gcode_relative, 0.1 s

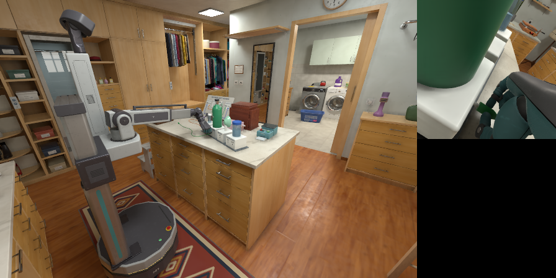R 736 -50 914, 20 -1 -98, -13 -99 -2, 0, tips 18 37 104, 19 60 104, 7 32 69, -8 28 63, -17 31 56. Base. Camera -150 -1196 1475, 56 73 -39, 79 -62 -3

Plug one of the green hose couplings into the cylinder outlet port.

G91 G1 X0.3 Y0.6 Z0.1
M100 (thumb) 0.4 1.8 -1.8
M100 (index) 0.5 -1.2 -1.3
M100 (middle) 0.0 -0.2 1.6
